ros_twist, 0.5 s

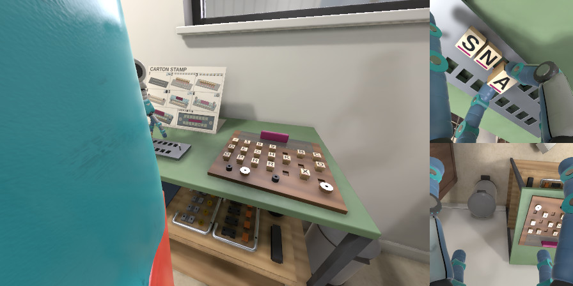R 450 -108 410, -1 0 -100, 0 100 0, 126, tips 0 -73 123, 72 0 123, 0 72 123, -72 0 123. L 147 639 50, 0 0 -100, 76 65 0, 18, tips 0 15 123, 80 0 121, 0 -17 123, -76 0 121. Base. Head 60 30. Camera 122 78 291, 43 75 -50, 87 -50 0

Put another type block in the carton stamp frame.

right_twist: {linear: {x: 0.000, y: 0.000, z: 0.000}, angular: {x: 0.00, y: 0.00, z: 0.00}}
right_gripper: {position: 0.126}
right_thumb: {thumb_x: 0.000, thumb_y: 0.000, thumb_z: 0.000}
right_index: {index_x: 0.000, index_y: 0.000, index_z: 0.000}
right_middle: {middle_x: 0.000, middle_y: 0.000, middle_z: 0.000}
right_ring: {ring_x: 0.000, ring_y: 0.000, ring_z: 0.000}
left_twist: {linear: {x: 0.001, y: -0.002, z: -0.020}, angular: {x: 0.00, y: 0.00, z: 0.00}}
left_gripper: {position: 0.003}
left_thumb: {thumb_x: 0.000, thumb_y: 0.000, thumb_z: 0.000}
left_index: {index_x: 0.000, index_y: 0.000, index_z: 0.000}
left_middle: {middle_x: 0.000, middle_y: 0.000, middle_z: 0.000}
left_ring: {ring_x: 0.000, ring_y: 0.000, ring_z: 0.000}
cmd_vel: {linear: {x: 0.000, y: 0.000}, angular: {z: 0.000}}
head: {pan: 0.00, tilt: 0.00}
